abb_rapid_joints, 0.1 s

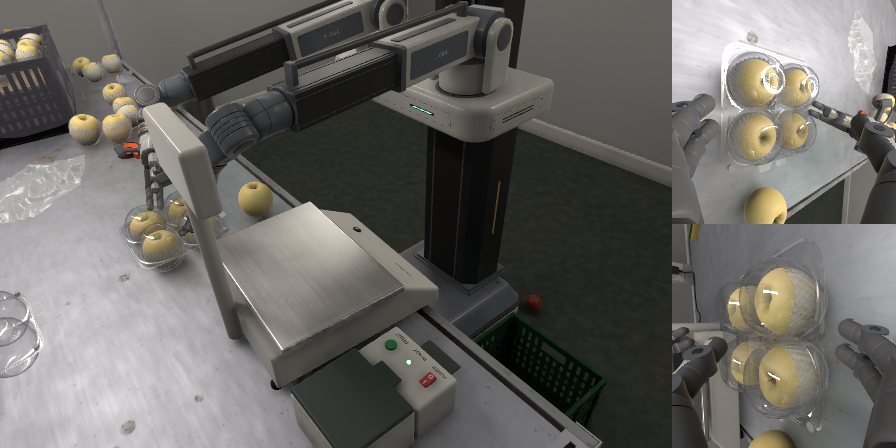R joints 6 83 245 53 -68 79, 798 -68 89, 37 70 -61, 2 -66 -75, 93, tips 0 -57 146, 12 52 146, -12 52 146. L joints 9 92 243 44 -75 84, 797 121 176, 37 -62 -69, -1 -75 67, 113, tips 0 66 145, 12 -64 147, -12 -64 147. Torso joints 715. Camera 962 968 681, -42 -68 -60, -81 58 -8
T_ROB_R: MoveAbsJ [6.0,82.6,244.9,52.6,-68.1,78.7], vmax, fine, tool0;
T_ROB_R: g_MoveTo 92.7;
T_ROB_R: Set_thumb [0.0,-57.5,145.7];
T_ROB_R: Set_index [11.5,52.4,146.3];
T_ROB_R: Set_middle [-11.5,52.4,146.3];
T_ROB_L: MoveAbsJ [8.9,91.8,243.0,43.9,-75.4,84.0], vmax, fine, tool0;
T_ROB_L: g_MoveTo 113.5;
T_ROB_L: Set_thumb [0.0,66.3,145.3];
T_ROB_L: Set_index [11.5,-64.3,146.7];
T_ROB_L: Set_middle [-11.5,-64.3,146.7];
Set_torso [715.0];

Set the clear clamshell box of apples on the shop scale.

T_ROB_R: MoveAbsJ [4.8,81.3,246.2,53.8,-66.6,78.4], vmax, fine, tool0;
T_ROB_R: g_MoveTo 84.5;
T_ROB_R: Set_thumb [0.0,-54.0,145.8];
T_ROB_R: Set_index [11.5,46.3,146.3];
T_ROB_R: Set_middle [-11.5,46.3,146.3];
T_ROB_L: g_MoveTo 113.7;
T_ROB_L: Set_thumb [0.0,66.2,145.4];
T_ROB_L: Set_index [11.5,-64.7,146.7];
T_ROB_L: Set_middle [-11.5,-64.7,146.7];
